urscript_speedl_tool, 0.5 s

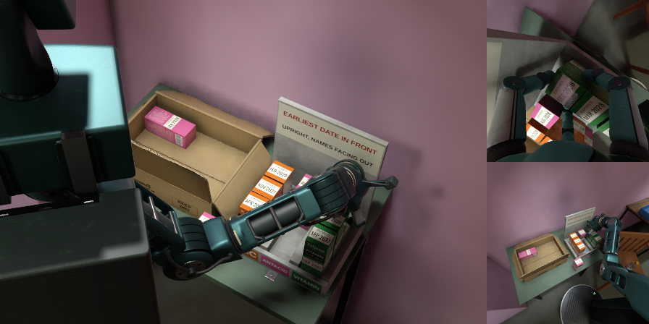R 238 1083 816, 15 95 27, -49 31 -82, 50, tips 0 -32 152, 29 17 152, -30 17 152. Camera 2002, 2 76 65, 100 -3 0

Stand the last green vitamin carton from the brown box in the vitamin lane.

speedl(in_tool([0.000, 0.000, 0.001, 0.00, 0.00, 0.00]), a=5)
rq_move(157)
set_thumb([0.000, -0.021, 0.004])
set_index([0.037, 0.013, 0.009])
set_middle([-0.036, 0.015, 0.011])
